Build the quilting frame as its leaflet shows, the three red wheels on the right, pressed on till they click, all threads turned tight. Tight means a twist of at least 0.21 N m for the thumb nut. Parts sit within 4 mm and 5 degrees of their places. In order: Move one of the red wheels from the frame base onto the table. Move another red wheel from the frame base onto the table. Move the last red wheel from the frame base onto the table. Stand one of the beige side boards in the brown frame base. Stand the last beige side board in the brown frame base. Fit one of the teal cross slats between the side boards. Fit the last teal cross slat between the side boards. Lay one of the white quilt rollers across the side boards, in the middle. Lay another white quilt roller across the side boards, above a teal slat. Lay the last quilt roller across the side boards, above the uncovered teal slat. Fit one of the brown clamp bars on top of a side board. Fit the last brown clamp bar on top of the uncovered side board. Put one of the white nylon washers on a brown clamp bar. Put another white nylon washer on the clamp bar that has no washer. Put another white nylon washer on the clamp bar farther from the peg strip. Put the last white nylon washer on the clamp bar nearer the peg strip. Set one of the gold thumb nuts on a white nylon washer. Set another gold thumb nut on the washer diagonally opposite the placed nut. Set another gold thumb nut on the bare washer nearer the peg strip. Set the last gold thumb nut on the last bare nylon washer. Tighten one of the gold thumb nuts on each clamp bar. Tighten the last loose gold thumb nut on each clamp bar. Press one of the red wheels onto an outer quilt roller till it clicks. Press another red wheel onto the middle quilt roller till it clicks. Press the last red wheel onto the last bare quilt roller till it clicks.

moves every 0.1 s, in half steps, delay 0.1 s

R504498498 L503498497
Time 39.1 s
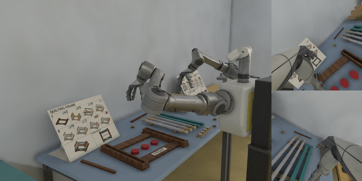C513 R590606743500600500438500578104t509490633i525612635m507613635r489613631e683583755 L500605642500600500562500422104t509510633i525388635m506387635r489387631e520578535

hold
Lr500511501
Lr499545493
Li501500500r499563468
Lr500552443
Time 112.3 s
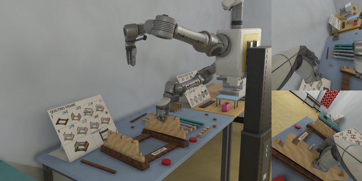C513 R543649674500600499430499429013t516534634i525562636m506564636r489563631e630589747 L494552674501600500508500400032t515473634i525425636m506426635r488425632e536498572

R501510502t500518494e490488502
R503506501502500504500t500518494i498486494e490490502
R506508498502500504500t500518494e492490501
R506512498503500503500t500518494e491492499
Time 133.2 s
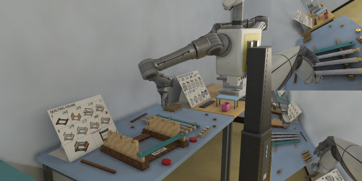C513 R646552826501600500400501508031t515527634i525574636m506574636r489574631e749494785 L551640726495599484466483407042t514478634i525421635m507420635r489420632e518557632

L562546572501526502500
L564548571501526502500
L564552566502528499500
L564556565502528499500e548522599
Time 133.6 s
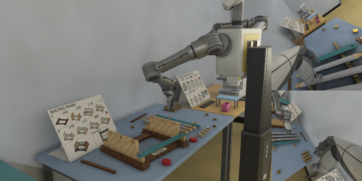C513 R646552826501600500400501508031t515527634i525574636m506574636r489574631e749494785 L564650742491598485449483416042t514478634i525421635m507420635r489420632e524564653

L560564555501526502500e554522593
L553568545501522502500
L538564528503514501500
L518554512
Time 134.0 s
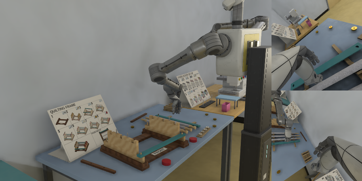C513 R646552826501600500400501508031t515527634i525574636m506574636r489574631e749494785 L576664755488598486434482427042t514478634i525421635m507420635r489420632e535569672

L504536498
L500514496502500499500
hold
L501498497
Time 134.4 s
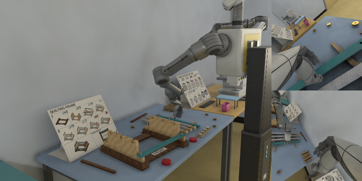C513 R646552826501600500400501508031t515527634i525574636m506574636r489574631e749494785 L579672757488599488432483429042t514478634i525421635m507420635r489420632e540574675

hold
L499506498
L498518496
L498528496
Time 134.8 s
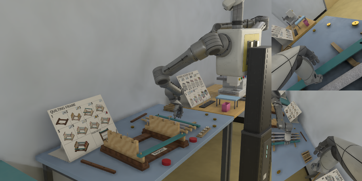C513 R646552826501600500400501508031t515527634i525574636m506574636r489574631e749494785 L579673757488599488432483429042t514478634i525421635m507420635r489420632e540574675

L497530499
L497524499
L499512498501500502500
hold
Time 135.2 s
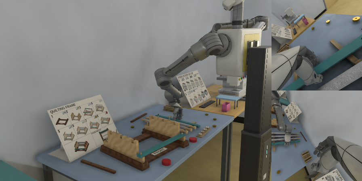C513 R646552826501600500400501508031t515527634i525574636m506574636r489574631e749494785 L578679757488599488432483429042t514478634i525421635m507420635r489420632e543577676

hold
hold
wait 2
L500496496
hold
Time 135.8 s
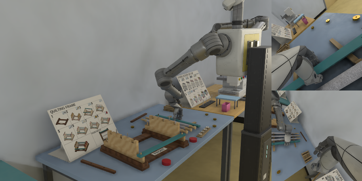C513 R646552826501600500400501508031t515527634i525574636m506574636r489574631e749494785 L578679757488598488432483429042t514478634i525421635m507420635r489420632e544577676

hold
L500498496
hold
Lt500498500i500501500m500502500r500502500
Lt501495500i500505500m500505500r500506500
Lt501495500m500505500
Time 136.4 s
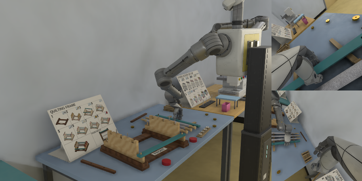C513 R646552826501600500400501508031t515527634i525574636m506574636r489574631e749494785 L578679757488598488432483429041t514478634i525421635m507421635r489420632e543577676

Lt501495500i500505500m500505500r500506500
Lt500499500i500505500m500505500r500506500
Lt500502500i500505500m500505500r500506500
Li500505500m500501500r500506500
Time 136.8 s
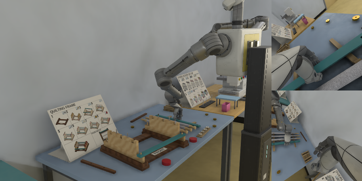C513 R646552826501600500400501508031t515527634i525574636m506574636r489574631e749494785 L578679757488598488432483429030t515473634i525427635m507427635r489428632e543577676

Li500505500r500506500
Li500503500r500501499
Lt501491498i499502499m500503499r500502499
Lt502484497i499505498m500505499r500502499
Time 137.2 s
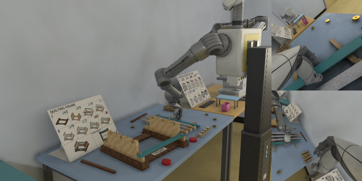C513 R646552826501600500400501508031t515527634i525574636m506574636r489574631e749494785 L578679757488598488432483429031t514477634i525432636m507428635r489433632e543577676

Lt502480495i499508497m500506498
L501496497t501482496i499509497
L501480497t501482496i499510497m499505498r500504499
L498460496500498500500t501483496
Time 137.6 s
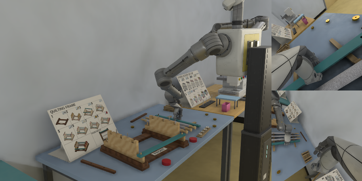C513 R646552826501600500400501508031t515527634i525574636m506574636r489574631e749494785 L578679757488598488432483429026t515473634i525431635m507431635r489432632e543577676

L486438488500492500500t501483496
L471424477500482500500t501483496
L452422463500472500500t501483496
L439428452499466498500t501483496
